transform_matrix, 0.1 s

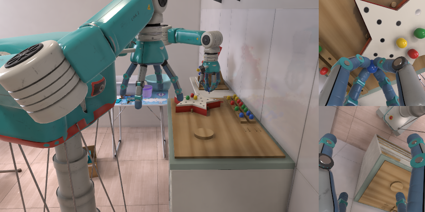R 393 -145 247, 0 0 -100, 1 100 0, 126, tips 0 -73 123, 72 0 123, 0 72 123, -72 0 123. L 458 416 101, 1 0 -100, -86 -51 -1, 12, tips 0 13 122, 13 0 122, 0 -13 122, -13 0 122. Base. Camera 603 -685 436, -31 88 -36, 95 32 -2
right matrix: -1.000 0.008 -0.002 0.393 0.008 1.000 0.000 -0.145 0.002 0.000 -1.000 0.247; gripper: 0.126; thumb: 0.000 -0.073 0.123; index: 0.072 0.000 0.123; middle: 0.000 0.072 0.123; ring: -0.072 0.000 0.123
left matrix: 0.514 -0.858 0.006 0.458 -0.858 -0.514 0.002 0.416 0.001 -0.007 -1.000 0.101; gripper: 0.012; thumb: 0.000 0.013 0.122; index: 0.013 0.000 0.122; middle: 0.000 -0.013 0.122; ring: -0.013 0.000 0.122
base: 0.000 0.000 0.000

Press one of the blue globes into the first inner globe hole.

right matrix: -1.000 0.008 -0.001 0.394 0.008 1.000 0.000 -0.145 0.001 0.000 -1.000 0.247
left matrix: 0.419 -0.908 -0.004 0.431 -0.908 -0.419 -0.001 0.429 -0.001 0.004 -1.000 0.097; gripper: 0.000; thumb: 0.000 0.001 0.116; index: -0.004 0.000 0.112; middle: 0.000 0.005 0.112; ring: 0.004 0.000 0.112
